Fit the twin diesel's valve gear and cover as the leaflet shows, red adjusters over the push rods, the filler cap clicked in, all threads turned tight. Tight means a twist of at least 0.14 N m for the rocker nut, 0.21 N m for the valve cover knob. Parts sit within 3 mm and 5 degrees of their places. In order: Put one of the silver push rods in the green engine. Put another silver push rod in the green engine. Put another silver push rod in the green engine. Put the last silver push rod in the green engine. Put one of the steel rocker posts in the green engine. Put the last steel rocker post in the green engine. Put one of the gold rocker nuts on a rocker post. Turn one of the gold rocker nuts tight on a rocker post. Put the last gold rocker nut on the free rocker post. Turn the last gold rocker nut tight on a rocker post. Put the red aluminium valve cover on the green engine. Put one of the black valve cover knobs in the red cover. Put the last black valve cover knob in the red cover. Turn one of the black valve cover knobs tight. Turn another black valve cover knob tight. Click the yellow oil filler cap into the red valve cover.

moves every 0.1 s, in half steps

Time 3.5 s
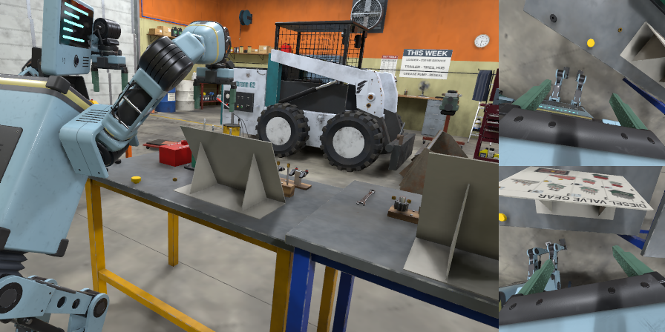C517 R474535526500600501596501472110e452503456 L374530568500600499596500472110e308512585

hold
R500496500e506502500 L500496500
R498486499e518504498 L501486498e499484496
R499472497e524498498 L499472497e498470493
R501460498e523488500 L499460497e497460490
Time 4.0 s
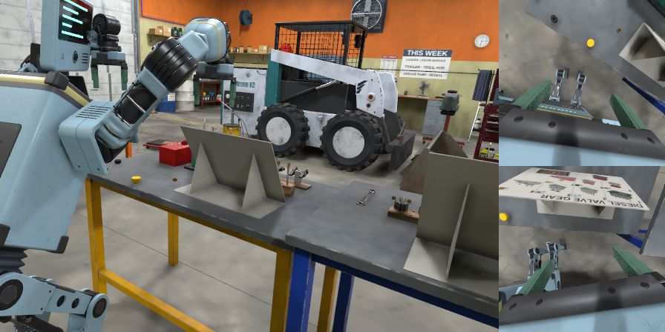C517 R474531526500600501596501471110e455503456 L374525568500600499596500472110e308509584

R500450500502500501500e520478503 L498450499e500456487
R500448500e514472503 L500448500502500501500e500454487
R500454500e510468501 L501454498e500454489
R500460500e508468501 L501458498e498458493
R500460500501500498500e509468499 L500458500e496458494
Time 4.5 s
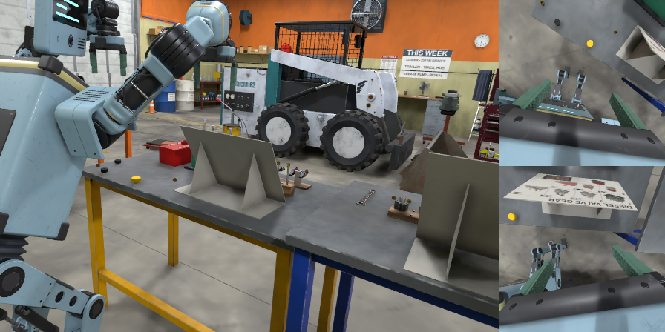C517 R474518526499600502596501472110e459495456 L374512567500600500596500472110e308496581

R500456500e508464501 L500456500501500498500e496456492
R501456498e506462500 L500456500e496456492
R498454499e506462500 L500456500e499456491
R500458500e506462500 L500460500e499458491
R500460500e504460499 L500458500e499458491
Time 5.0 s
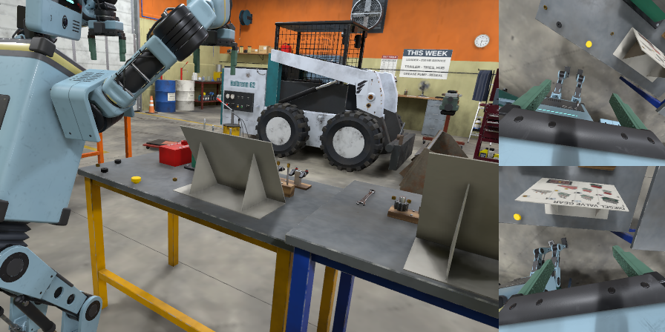C517 R474506525500600502596500472110e460485456 L374500567501600501596500472110e307484578

R500462500e505460498 L499460502e499460491
R499462502e506460500 L499462502e499460491
R501472503e511466500 L501472503e498466495
R502486505497500501500e513474500 L501486504497500501500e496476499
Re509490503 L501500504
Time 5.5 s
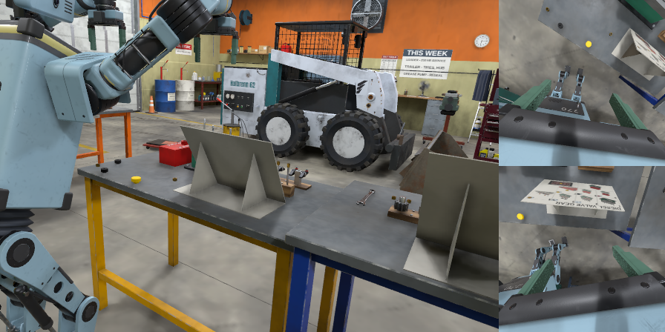C517 R474499526500600501596500471110e462475456 L374493568500600500596500472110e306475577

hold
R500500500
hold
hold
B501500499
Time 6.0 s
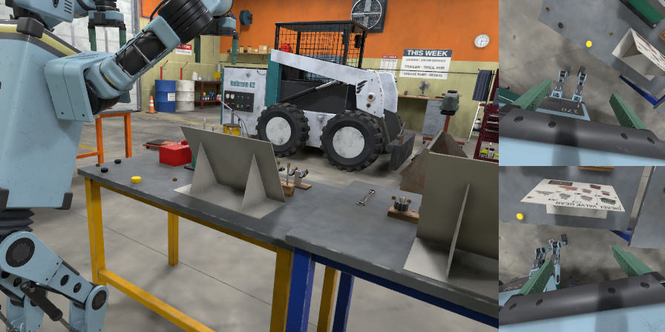C517 R474499526500600500596500472110e463475457 L374494568500600499596500472110e306475577

L502500501 B507498496
B518494490
B529489483
B539486477
B547483473
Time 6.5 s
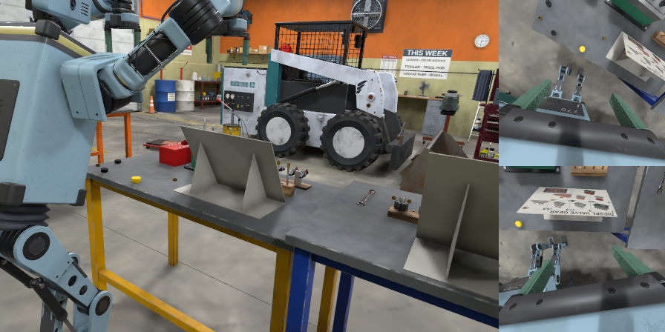C517 R485499530500600501594500466110e469475460 L387494577500600500594500466110e318475588

B554480469
L500498500 B558478466
B561477464
B562477463
B560477464
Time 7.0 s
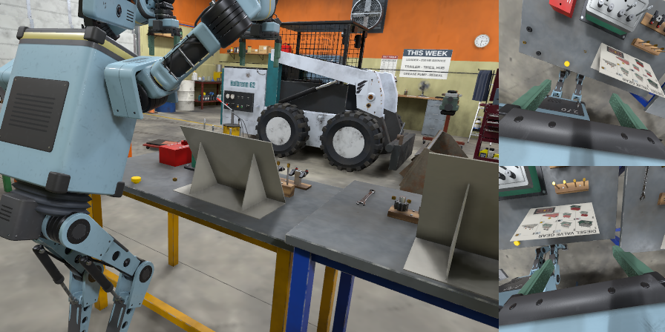C517 R511499537500600501589500454110e485475470 L421494597500600499589500454110e352475616

B557479467
B552481470
B544484473
B536487478
B526490484
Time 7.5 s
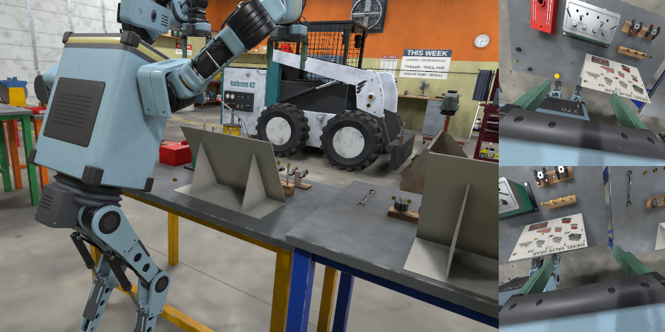C517 R532499540500600500584501445110e500475476 L448494608500600499584500446110e384475635

B516494491
hold
hold
hold
R498500499
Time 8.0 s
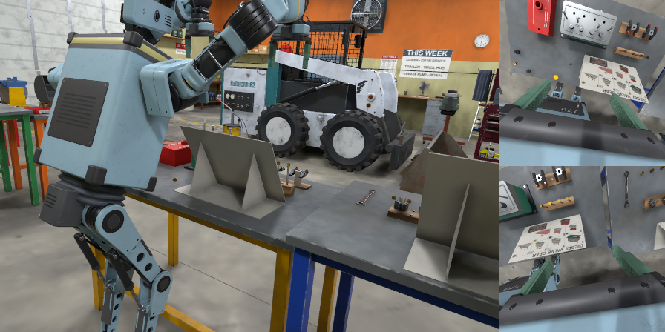C517 R533498539500600501583500444110e502475476 L450493609500600500583500445110e388475637

hold
hold
hold
hold
hold
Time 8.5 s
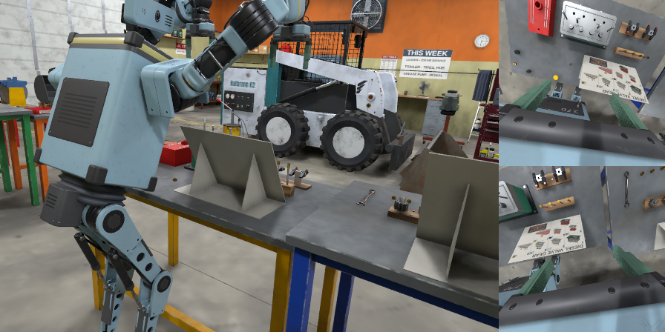C517 R534499539500600501583500444110e502475476 L450493609500600499583500445110e389475638

hold
hold
R503506499
R508518496
R514532496499498502500
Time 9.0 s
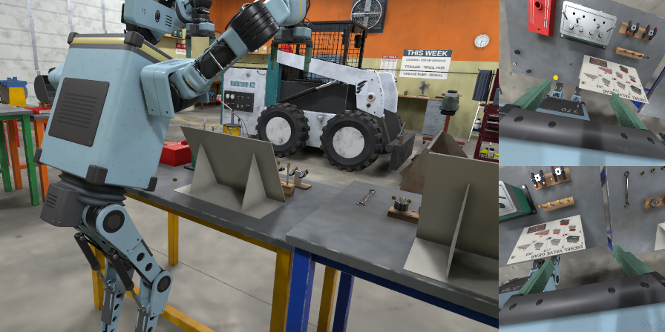C517 R535502539500600501583501445110e503477476 L450493609500600499583500445110e389475638

R521548495
R525566496499498502500
R527582497499494502500
R525596500499492504500e527556488
R520608503499490504500
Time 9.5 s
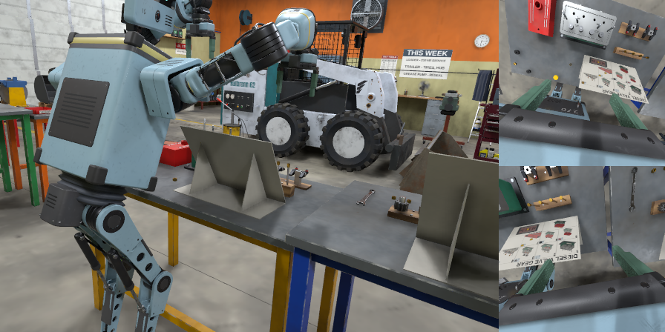C517 R542523539497600499586502449110e510489473 L450493609500600500583500445110e389475638

R514616503496486505500
R509620499494482506500e531584496
R501624498491480507500e531594502
R492626510491478507500e531598513
R486616529494488506500e530596523
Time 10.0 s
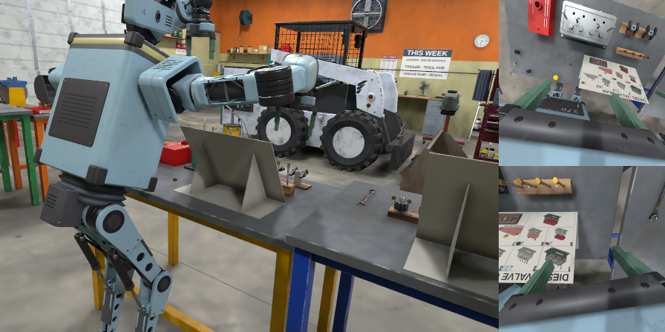C517 R542556540491599492593505464110e518512473 L451493609500600499583500445110e389475638

R482600551501504504500e527592537
R479588571504516506500e528588548
R474574586505520504500e526578560
R467562599506518502500e525566573
R460556602504514501500e521556578
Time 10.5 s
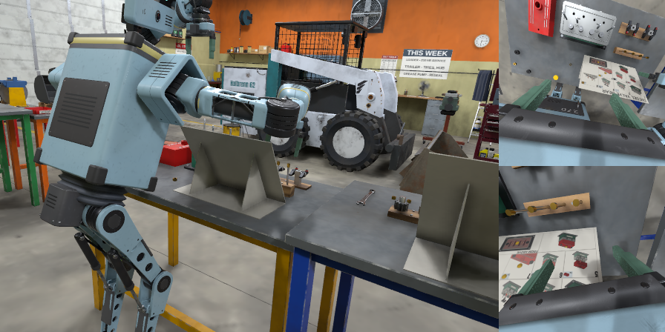C517 R535578562486599496587510452110e525534487 L451494609500600500583500445110e389475637

R458544602503512497500e518544583
R458528600503510492500e515530584
R457522593503506492500e511522582
R457514585503504492500e508512579
R461508575503504491500e505504570
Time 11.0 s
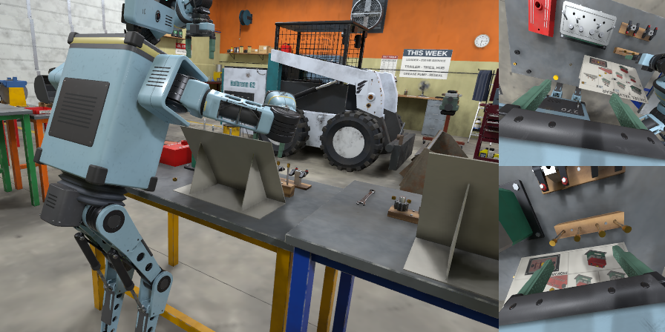C517 R524584587493600498584505446110e529542510 L450493609500600500583500445110e389475638

R465506564503502491500e502500560
R471502553503502492500e501496551
R477498541503502492500e501496540
R484500528502500494500e500496530
R490500516501500496500
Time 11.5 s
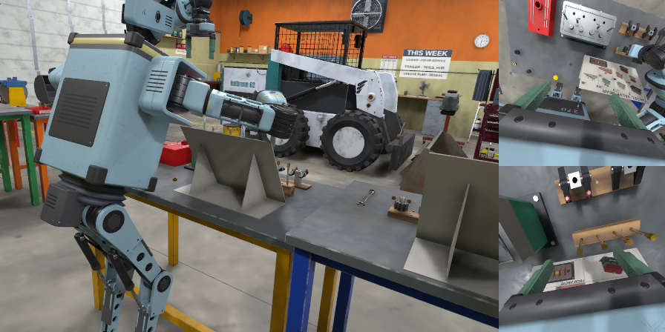C517 R517585599500600500583500445110e529542523 L450493609500600499583500445110e389475638

R495498507
hold
hold
R500508500500500500460
R498514499500500500460
R499518497500500500460
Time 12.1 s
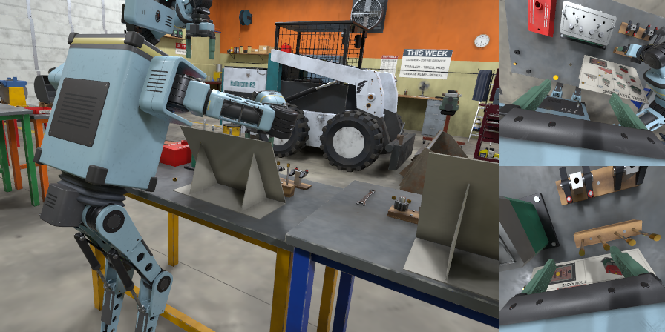C517 R517586599500600500583500444094e529542524 L450493609500600499583500445110e389475638

R499518497500500500460
R499518497500500500460
R498518499500500500468
R498526499
R498534499
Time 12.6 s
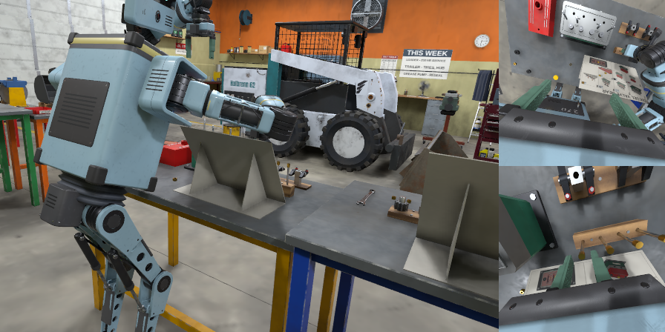C517 R516592599500600500583500444034e529544523 L450493609500600499583500445110e389475638

R500524500
hold
hold
hold
R502500501500500500466
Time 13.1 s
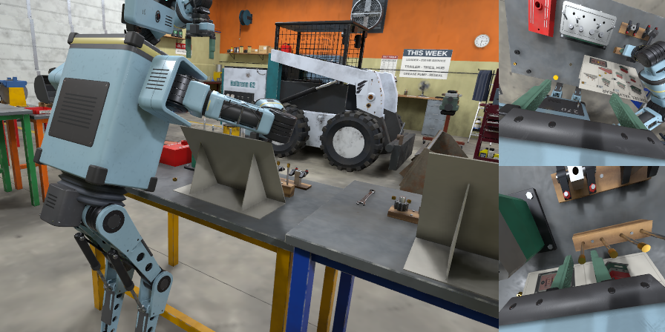C517 R516595599500600500583500444031e528546523 L450493609500600499583500445110e389475638

hold
hold
hold
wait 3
R500494500
R500468500
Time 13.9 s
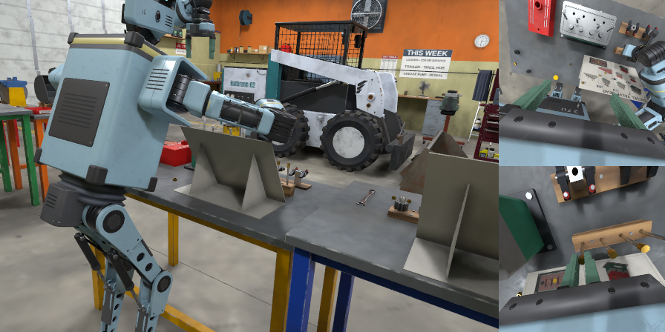C517 R517594599500600500583500444011e528545523 L451493609500600499583500445110e389475638

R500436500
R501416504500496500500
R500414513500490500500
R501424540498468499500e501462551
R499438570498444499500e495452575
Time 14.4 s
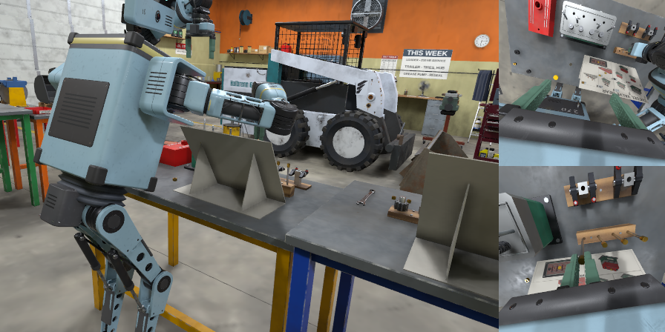C517 R517574603500600500589500454011e529538529 L450493609500600500583500445110e389475638

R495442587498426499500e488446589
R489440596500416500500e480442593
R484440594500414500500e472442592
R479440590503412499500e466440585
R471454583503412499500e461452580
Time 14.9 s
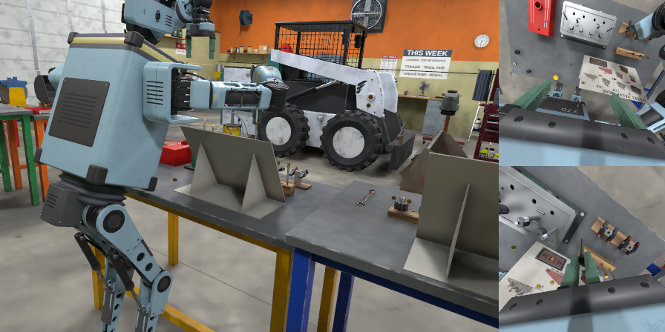C517 R513558627500600499596501528005e523522553 L450493609500600500583500445110e389475638

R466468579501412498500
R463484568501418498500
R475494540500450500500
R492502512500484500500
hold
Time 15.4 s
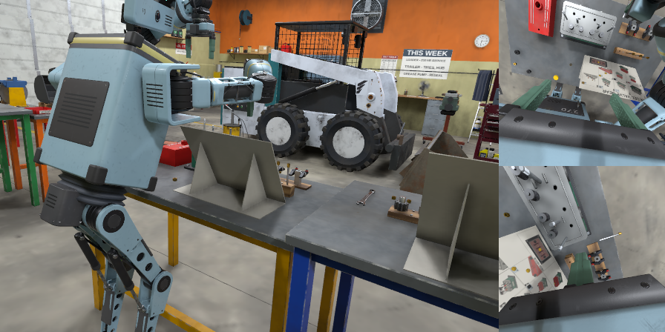C517 R506554641500600499567501575000e515518567 L450493609500600499583500445110e389475638

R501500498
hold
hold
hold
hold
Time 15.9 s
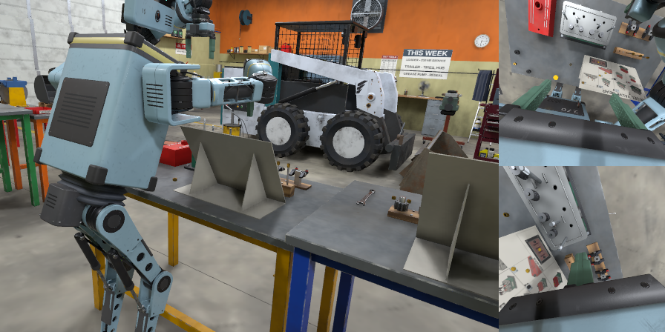C517 R506554641500600500567500574000e515518567 L450493609500600499583500445110e389475638

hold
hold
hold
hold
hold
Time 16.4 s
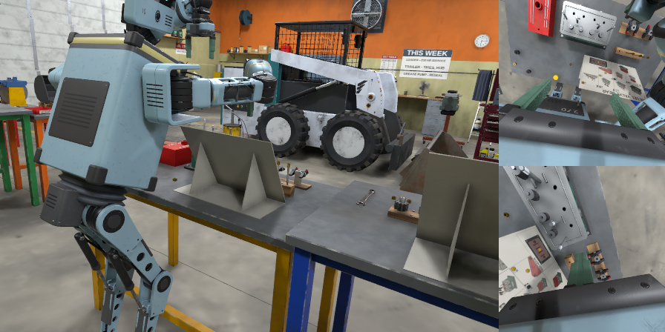C517 R506554641500600500567500574000e515518567 L450493609500600499583500445110e389475638

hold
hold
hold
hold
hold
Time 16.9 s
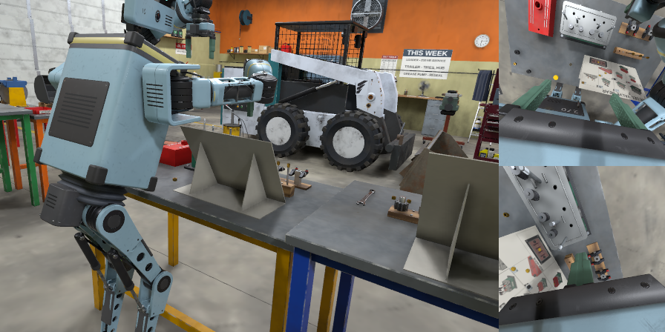C517 R506554641500600500567500574000e515518567 L450493609500600499583500445110e389475638

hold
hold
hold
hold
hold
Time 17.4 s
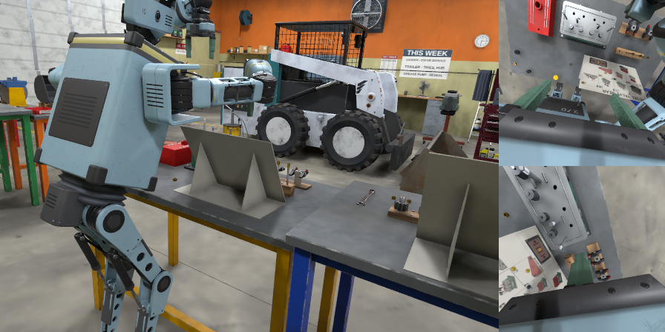C517 R506554641500600500567500574000e515518567 L450493609500600499583500445110e389475638

R506498466500500500540 L477516517500498500460e467494522
R511496427e544488431 L451532536500494500460e432488542
R513492398e555488403 L430544549500492500460e405488553
R514490382e551496391 L419550556500492500460e395494552
R517492374 L415554561500492500460e396512554
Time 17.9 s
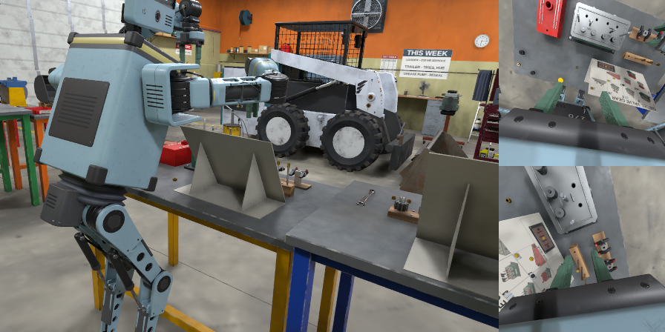C517 R509553621501600500567499574040e525517548 L437503619500600500586500449070e370473648

R517490373 L414554563499490502460e402530555
R517492373 L416556564499490502500e411540549
R517492373 L417556562500490500500e407542541
R515490374 L415554561500490500500e405546534
R515490378 L415554561499490502500e406548526
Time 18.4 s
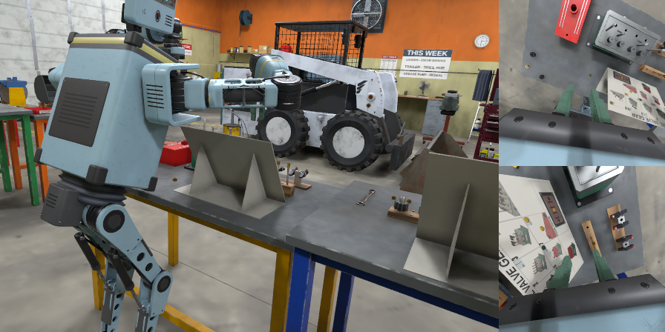C517 R514550588501600501567499574040e531518516 L414518636501600500590499457030e344484660

R513494398 L415556561499492502500e405550517
R511496421 L414556563501492503500e405554511
R505496457 L416554564502490501500e404550500
R501498485 L417556562500490500500
R501500498 L416554564500490500500
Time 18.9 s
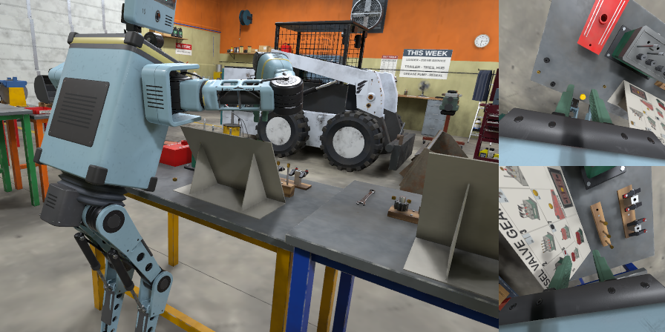C517 R516549571500600500567500574040e529519499 L391533653501600500594499465030e317498662

L414556563499490502500
L415554561501490503500
L421552557502492501500
L434544549502494501500
L449534537499494502500
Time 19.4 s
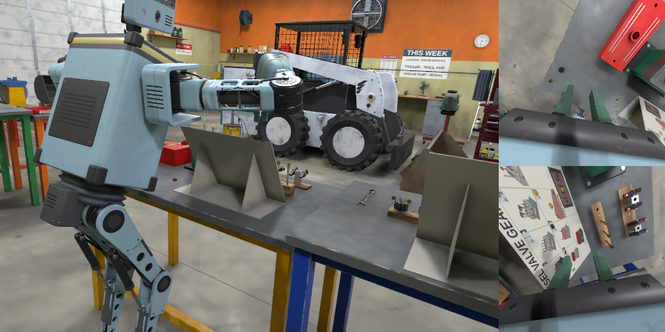C517 R516549571500600500567500574040e529519499 L370547668500600500596500473030e297512656

L472518520
hold
L500498500502500501500
hold
hold
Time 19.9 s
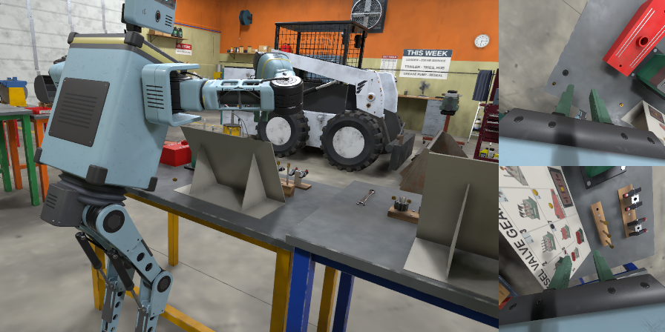C517 R516549571500600500567500574040e529519499 L366549671500600500597500475030e294514654

B498501498
L502500501 B493502494
B488504490
B484506486
B479508481
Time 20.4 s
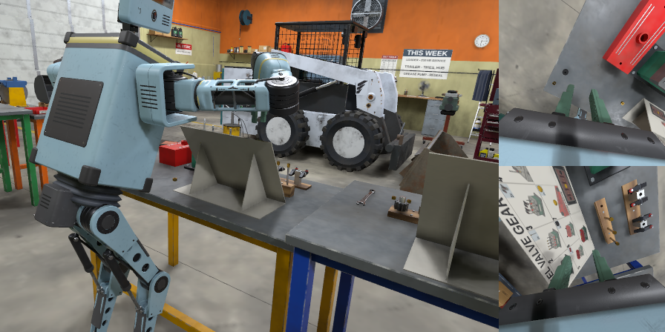C517 R513549564500600500569500573040e524519492 L367549669499600500596501472030e293514654

B475510477
B471512474
B466513470
B462515466
B458516463
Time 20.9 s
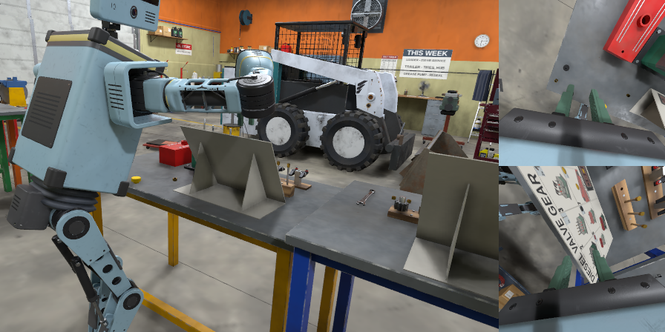C517 R500549541500600500576500565040e503519469 L365549661499600500593501462030e291514653

B455518460
B451520456
B448521453
B445523450
B443524448
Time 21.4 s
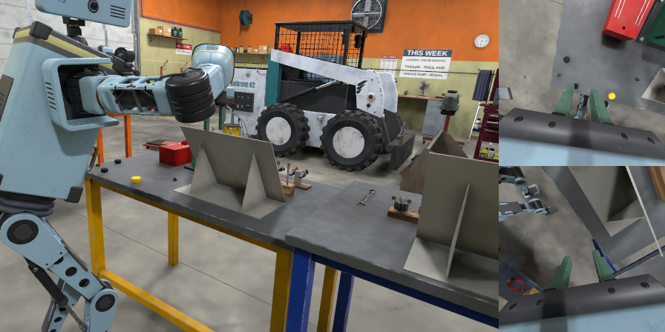C517 R473549507500600500586500551040e464519435 L360549647499600500585501447030e286514653

B440525446
B438526444
B436527442
B435527441
B433528440
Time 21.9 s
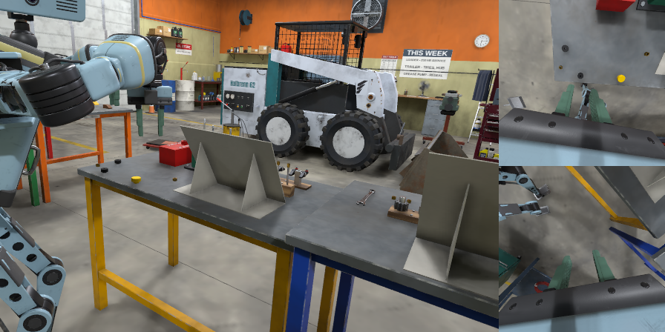C517 R432549471500600500595500532040e408519403 L352549632499600500572501430030e280514654

B432529438
B431530437
B431530437
B431529438
B431529438
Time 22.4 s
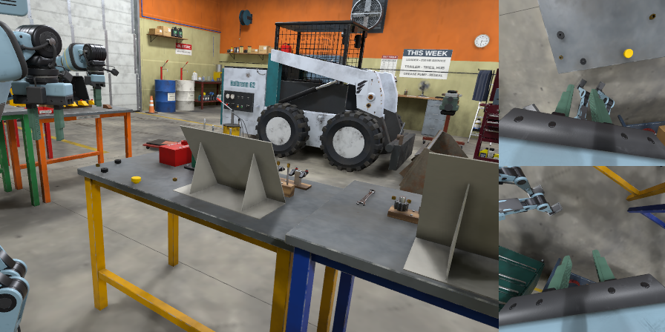C517 R379549443500600500600500509040e340519382 L338549619500600500553500415030e274514656

B432529438
B432528439
B434528440
B435528441
B436527442
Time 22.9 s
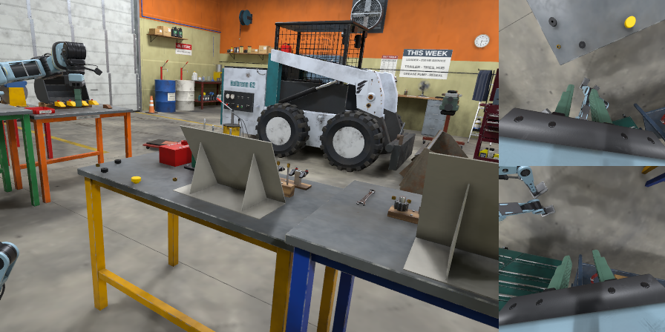C517 R322549428500600500599500486040e270519378 L323549608500600500532501405030e269514659

B438525445
B441524447
B444523449
B447522452
B450521455
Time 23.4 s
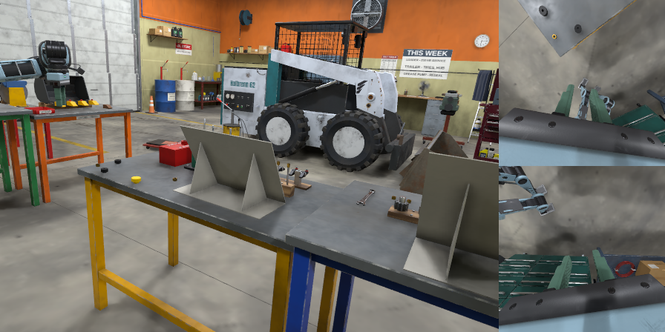C517 R272549426500600500594500466040e211519387 L308549602500600500513500401030e265514663

B453519457
B456517460
B460516464
B464514468
B468512472
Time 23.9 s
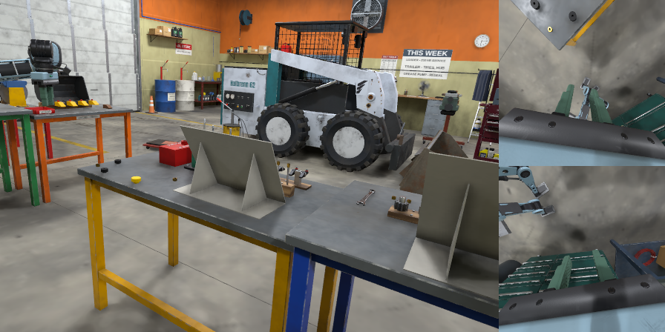C517 R235549431500600500588500453040e169519401 L297549600500600500499500400030e263514666

B472510476
B477509479
B481507483
B486506487
B490504491
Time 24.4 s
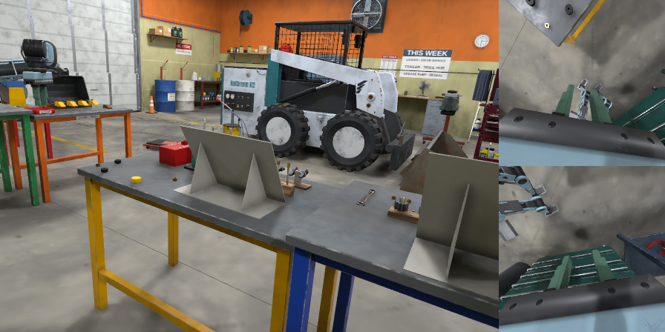C517 R217549436500600500585500447040e149519410 L291549600500600500491500400030e262514668

hold
hold
B500501500
B500502500
B500503500
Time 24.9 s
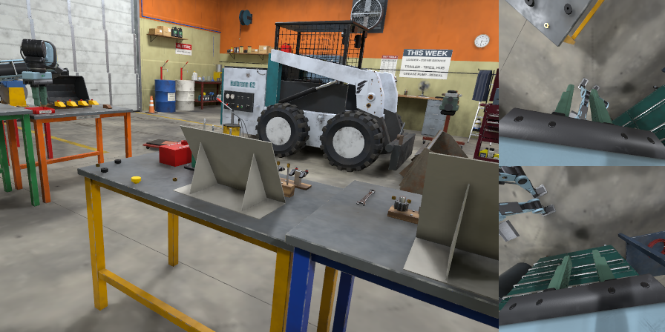C517 R216549436500600500584500446040e147519411 L291549600500600501491501400030e262514669

B500505500
B499506500
B499507500
B500507500
B500508500
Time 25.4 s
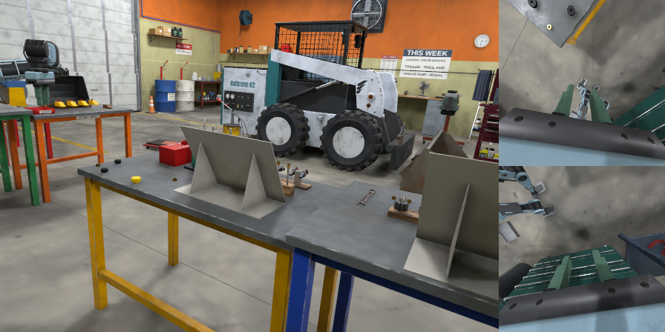C517 R217549439500600500584500446040e148519414 L291549603500600500491500400030e263514672

B500510500
B500511499
B500512499
B500513500
B500514500
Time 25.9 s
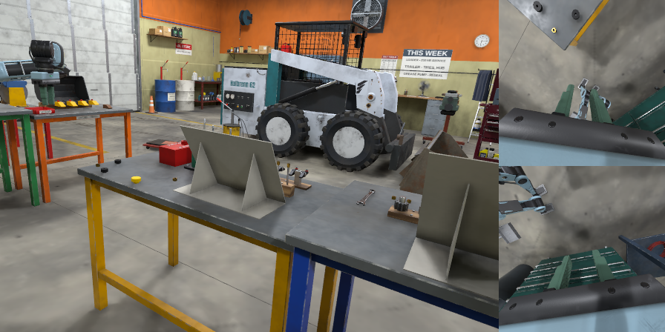C517 R219549445500600500584500446040e151519420 L294549608500600500490500400030e266514677

B500515500
B500516500
B500517500
B500518500
B500518500
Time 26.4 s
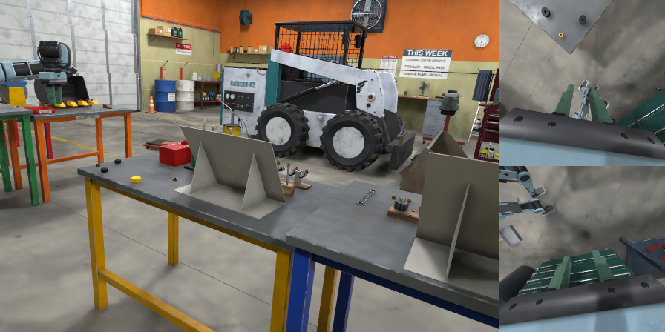C517 R223549453500600500584500446040e154519428 L298549616500600500490500400030e270514685

B500519500
B500521499
B500522499
B500523500
B500523500
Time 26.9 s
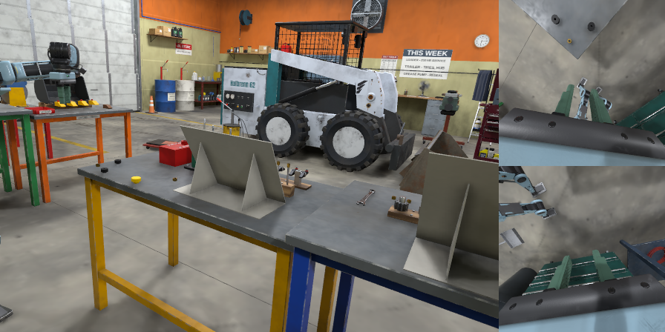C517 R227549463500600500584500446040e159519438 L303549626500600500490500400030e274514695

B500524500
B500525500
B500526500
B500527499
B500528499
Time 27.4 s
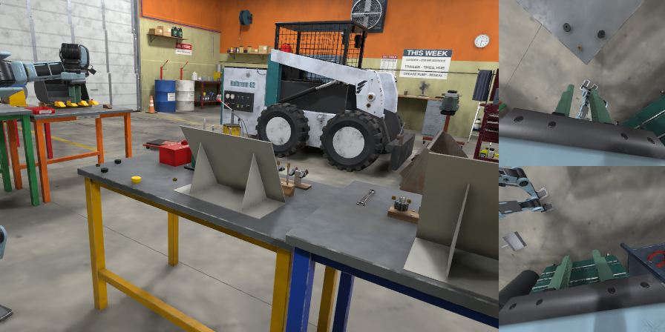C517 R233549476500600500584500446040e164519451 L308549639500600500490500400030e280514708

B499529500
B499530500
B500530499
B500531499
B500531500
